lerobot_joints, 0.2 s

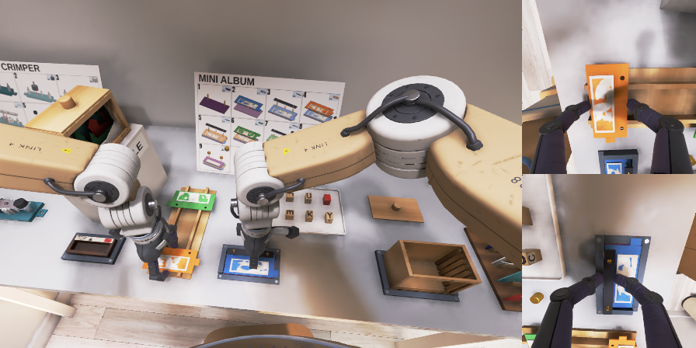R joints 86 -13 -117 81 -62 -1 13, 318 -2 30, 1 3 -100, -99 15 0, 14, tips 0 -16 146, 0 15 147. L joints 90 23 -123 110 -59 -11 -15, 316 207 28, 0 0 -100, 99 -15 0, 52, tips 0 34 146, 0 -34 147. Torso joints 605. Base. Camera 94 -2 609, 63 -3 -77, -5 -100 0
{"right_j1.pos": 86.1, "right_j2.pos": -12.8, "right_j3.pos": -117.0, "right_j4.pos": 80.7, "right_j5.pos": -62.0, "right_j6.pos": -0.7, "right_j7.pos": 13.2, "right_grip.pos": 11, "right_thumb_x.pos": 0.0, "right_thumb_y.pos": -15.9, "right_thumb_z.pos": 146.2, "right_index_x.pos": 0.0, "right_index_y.pos": 14.7, "right_index_z.pos": 147.2, "left_j1.pos": 89.9, "left_j2.pos": 23.2, "left_j3.pos": -123.1, "left_j4.pos": 109.7, "left_j5.pos": -58.7, "left_j6.pos": -11.2, "left_j7.pos": -15.2, "left_grip.pos": 41, "left_thumb_x.pos": 0.0, "left_thumb_y.pos": 34.3, "left_thumb_z.pos": 145.8, "left_index_x.pos": 0.0, "left_index_y.pos": -34.4, "left_index_z.pos": 146.5, "t1.pos": 605.1, "forward.pos": 0.0, "left.pos": 0.0, "turn_left.pos": 0.0}

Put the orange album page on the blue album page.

{"right_j1.pos": 86.1, "right_j2.pos": -12.9, "right_j3.pos": -117.1, "right_j4.pos": 80.6, "right_j5.pos": -61.9, "right_j6.pos": -0.7, "right_j7.pos": 13.1, "right_grip.pos": 17, "right_thumb_x.pos": 0.0, "right_thumb_y.pos": -19.9, "right_thumb_z.pos": 146.2, "right_index_x.pos": 0.0, "right_index_y.pos": 18.7, "right_index_z.pos": 147.2, "left_j1.pos": 89.9, "left_j2.pos": 23.2, "left_j3.pos": -123.1, "left_j4.pos": 109.7, "left_j5.pos": -58.7, "left_j6.pos": -11.2, "left_j7.pos": -15.2, "left_grip.pos": 30, "left_thumb_x.pos": 0.0, "left_thumb_y.pos": 29.4, "left_thumb_z.pos": 145.1, "left_index_x.pos": 0.0, "left_index_y.pos": -26.9, "left_index_z.pos": 145.0, "t1.pos": 605.1, "forward.pos": 0.2, "left.pos": 0.2, "turn_left.pos": 0.0}
